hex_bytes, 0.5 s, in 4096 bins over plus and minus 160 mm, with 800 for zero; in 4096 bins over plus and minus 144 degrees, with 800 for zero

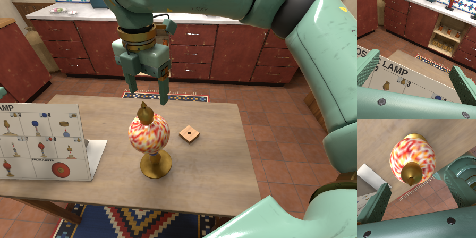R -76 250 319, 0 100 0, 87 0 -49, 85. L -524 260 318, -28 25 93, 96 -1 29, 110. Base. Camera 618, 0 73 68, 100 0 0

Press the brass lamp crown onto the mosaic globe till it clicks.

B08B0B7578008008003B0800800800800800800000800800800
